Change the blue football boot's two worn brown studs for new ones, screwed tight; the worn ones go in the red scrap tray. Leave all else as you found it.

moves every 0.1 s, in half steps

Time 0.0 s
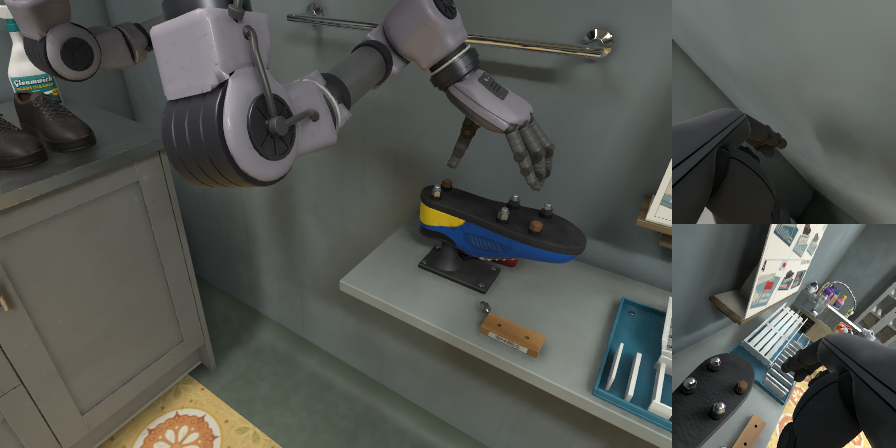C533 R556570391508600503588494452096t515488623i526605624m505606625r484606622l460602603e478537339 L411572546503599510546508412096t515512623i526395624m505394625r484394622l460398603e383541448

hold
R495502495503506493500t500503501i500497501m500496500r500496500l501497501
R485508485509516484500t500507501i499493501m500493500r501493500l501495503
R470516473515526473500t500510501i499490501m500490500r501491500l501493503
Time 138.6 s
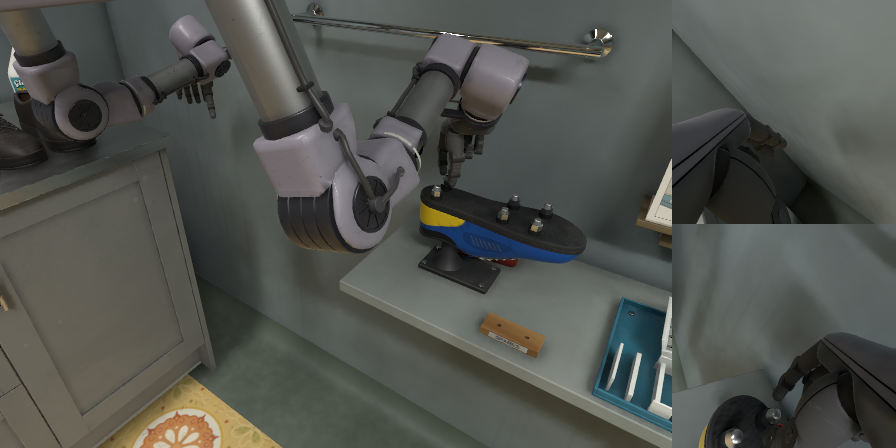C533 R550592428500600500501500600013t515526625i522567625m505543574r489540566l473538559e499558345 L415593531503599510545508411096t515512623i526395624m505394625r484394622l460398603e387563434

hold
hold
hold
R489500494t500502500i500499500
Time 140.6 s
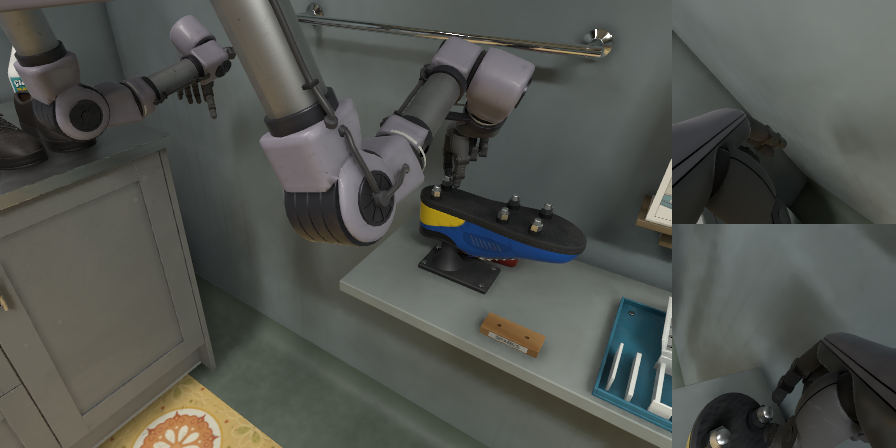C533 R552593431500600500501500600011t513528625i522564626m505543575r489540566l473538560e501558347 L416593531503599510545508411096t515512623i526395624m505394625r484394622l460398603e387563434

R450502506
R466502474
R496502460t506507499
R535498471
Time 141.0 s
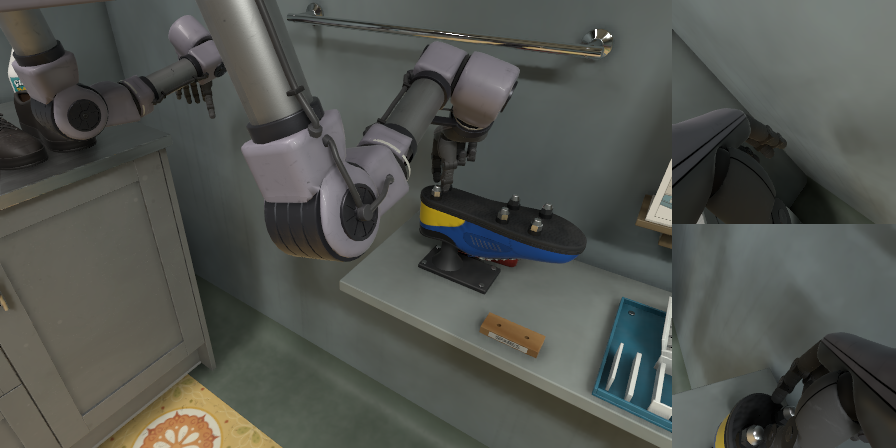C533 R548593425500600500501500600009t515529624i522564626m505543575r489540566l473538560e497559342 L415593531503599510545508411096t515512623i526395624m505394625r484394622l460398603e387563434

R552498494t500501500
R534498526
R500500541t499499500i499494498
R463500532i500499499
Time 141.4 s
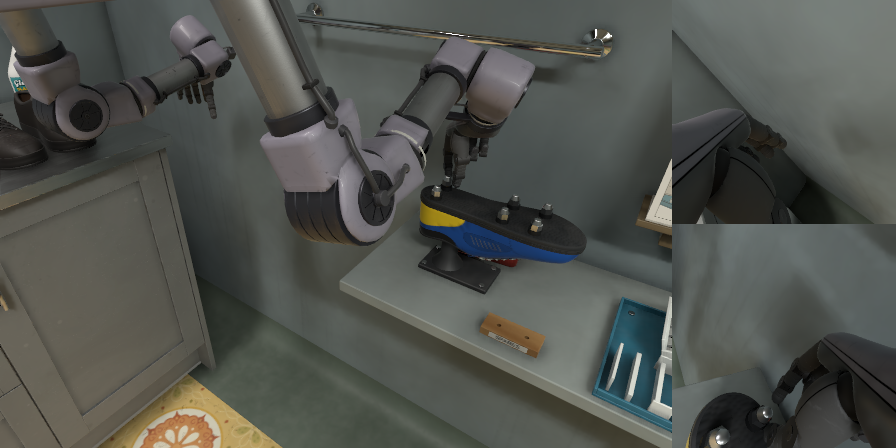C533 R552593431500600500501500600010t514528625i522563625m505543575r489540566l473538560e501558348 L416593531503599510545508411096t515512623i526395624m505394625r484394622l460398603e387563434

R450500504
R466502474t505503500
R494502460t506507499
R533500471
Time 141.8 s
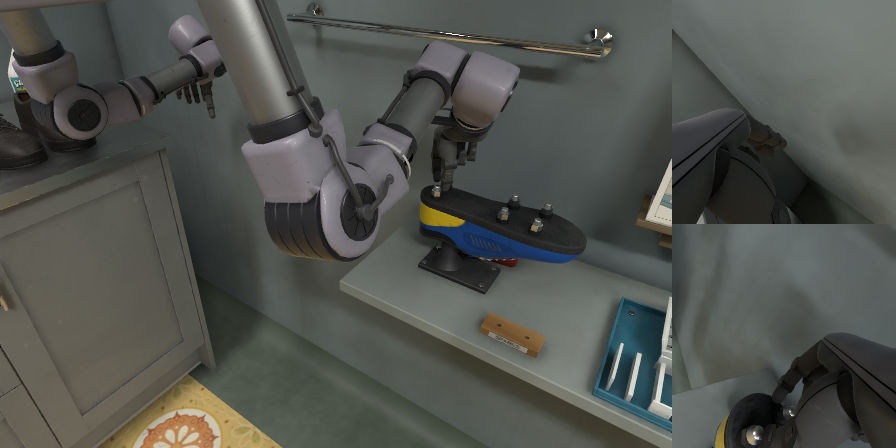C533 R548593425500600500501500600010t516529624i522564625m505543575r489540566l473538560e497559342 L415593531503599510545508411096t515512623i526395624m505394625r484394622l460398603e387563434

R552498494t500501500
R534498526i500497500
R500500541
R463502532
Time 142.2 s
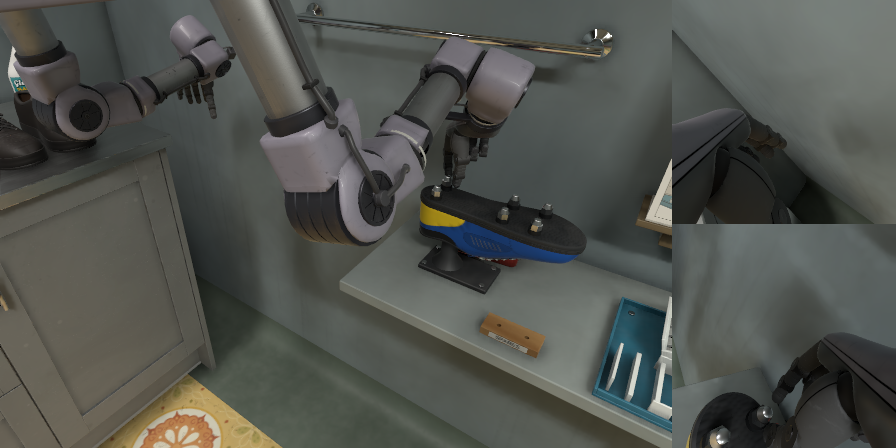C533 R552593431500600500501500600011t514528625i522564626m505543575r489540566l473538560e501558347 L416593531503599510545508411096t515512623i526395624m505394625r484394622l460398603e387563434

R450500506
R466502474
R494502460t506507499
R533500471t502503499
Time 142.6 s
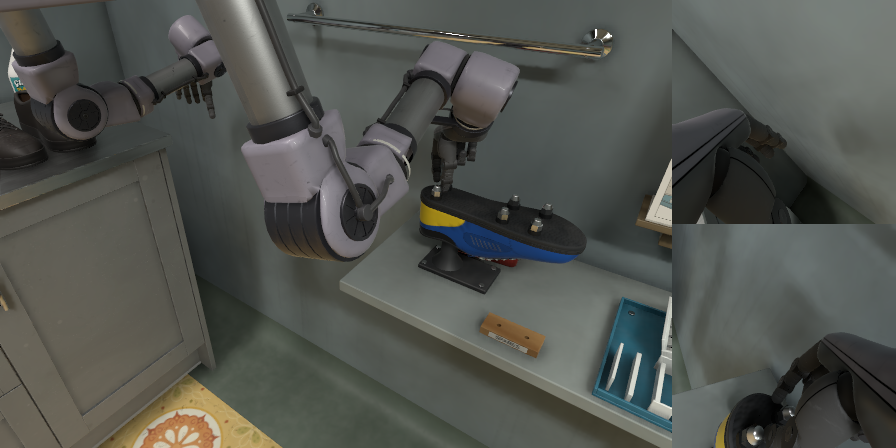C533 R548593425500600500501500600009t516529624i522564626m505543575r489540566l473538560e497559342 L415593531503599510545508411096t515512623i526395624m505394625r484394622l460398603e387563434

R552498494t500501500
R533498524t499499500
R502500540
R465502531
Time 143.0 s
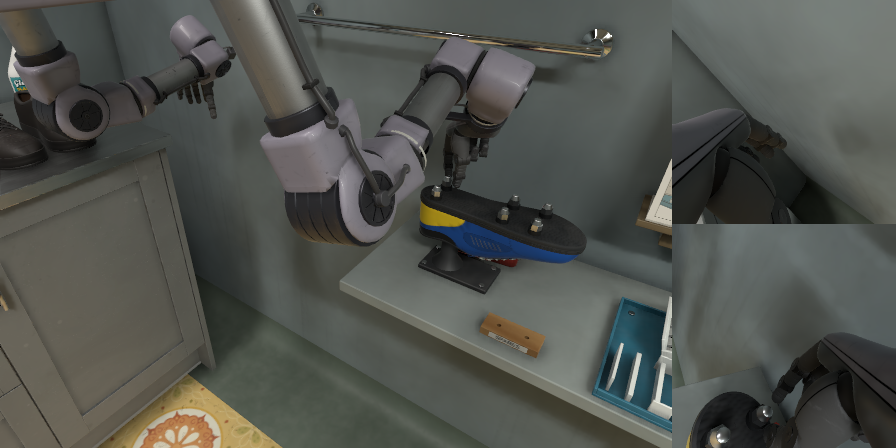C533 R552593431500600500501500600011t514527624i522564626m505543575r489540566l473538560e501558347 L416593531503599510545508411096t515512623i526395624m505394625r484394622l460398603e387563434

R450500506
R466500474t504504500
R494502460t506507500
R533500471t502503500
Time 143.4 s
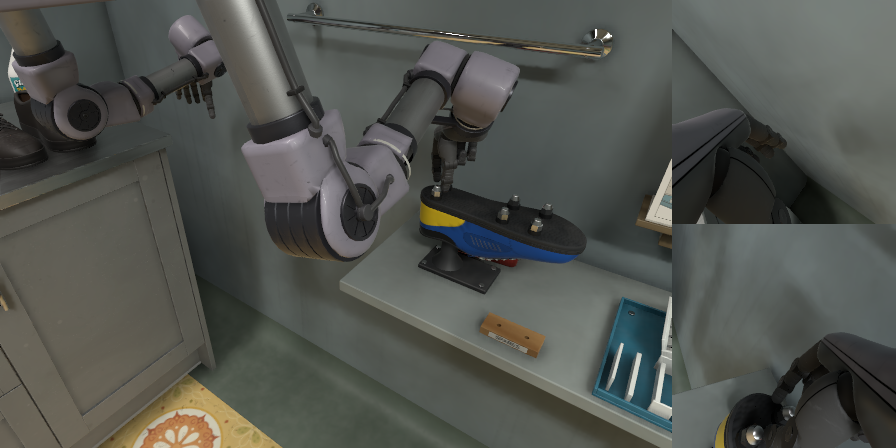C533 R548593425500600500501500600010t516529625i522564626m505543575r489540566l473538560e497559342 L415593531503599510545508411096t515512623i526395624m505394625r484394622l460398603e387563434

R552498494t500501500
R534500526
R500500541
R463500532
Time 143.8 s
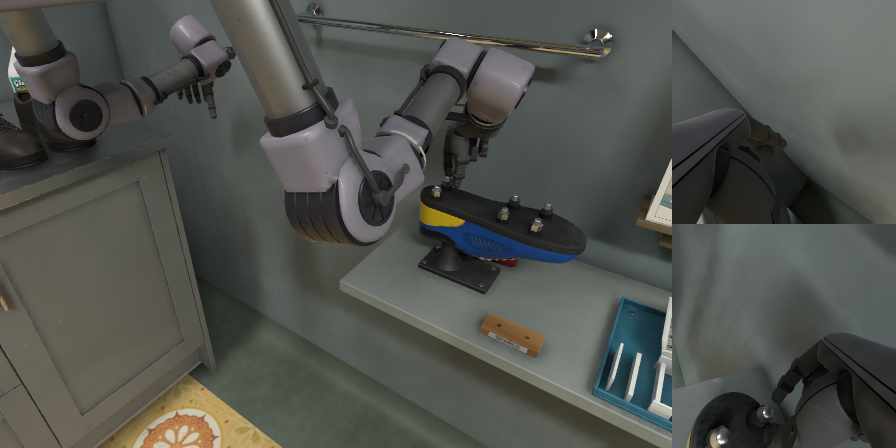C533 R552593431500600500501500600011t514528625i522564626m505543575r489540566l473538560e501558347 L416593531503599510545508411096t515512623i526395624m505394625r484394622l460398603e387563434

R450500506
R466502474
R494502458t506507499
R533500469
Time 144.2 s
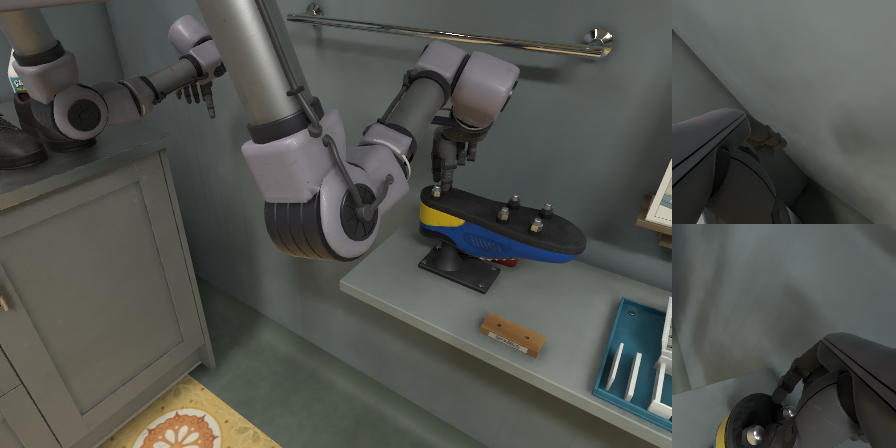C533 R548593425500600500501500600009t515529624i522564626m505543575r489540566l473538560e497559342 L415593531503599510545508411096t515512623i526395624m505394625r484394622l460398603e387563434

R552498494t500501500
R534498526
R502500540t499499500
R465502531
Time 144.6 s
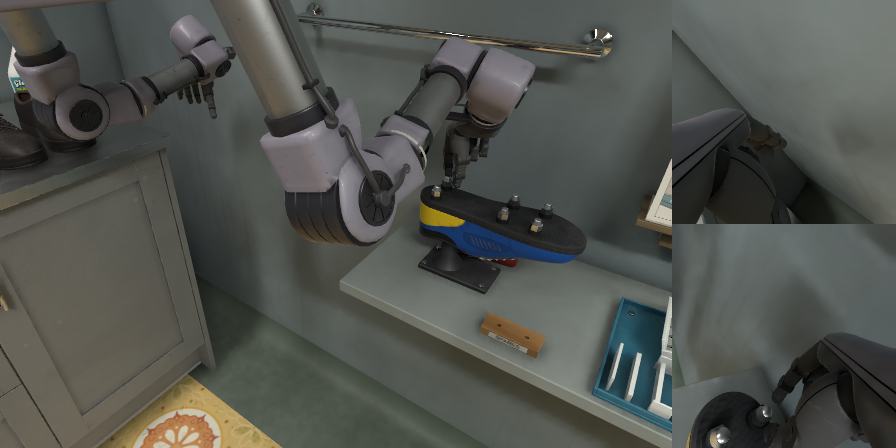C533 R552593430500600500501500600010t514528625i522564626m505543575r489540566l473538560e501558347 L416593531503599510545508411096t515512623i526395624m505394625r484394622l460398603e387563434

R448500506
R466500474t505503500
R492502459t506507499
R508500468
